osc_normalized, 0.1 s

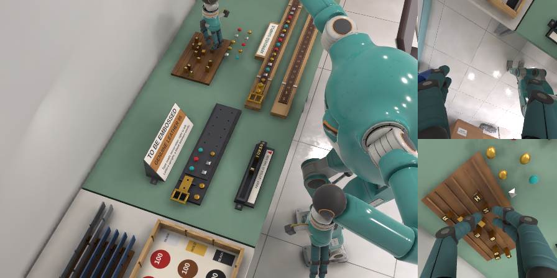R 494 -478 61, -3 2 -100, -54 84 3, 17, tips 0 -18 146, 12 16 147, -12 16 147. L 330 480 234, 0 0 -100, 0 -100 0, 126, tips 0 75 145, 12 -74 147, -12 -74 147. Base. Camera 634 978 1394, -5 -60 -80, -100 9 0

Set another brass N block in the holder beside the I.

[0.005, -0.004, -0.025, 0.000, 0.000, 0.000, 0.72, 0.000, 0.000, 0.000, 0.000, 0.000, 0.000, 0.000, 0.000, 0.000, 0.000, 0.000, 0.000, 0.000, 0.000, 0.000, -1.00, 0.000, 0.000, 0.000, 0.000, 0.000, 0.000, 0.000, 0.000, 0.000, 0.000, 0.000, 0.000]
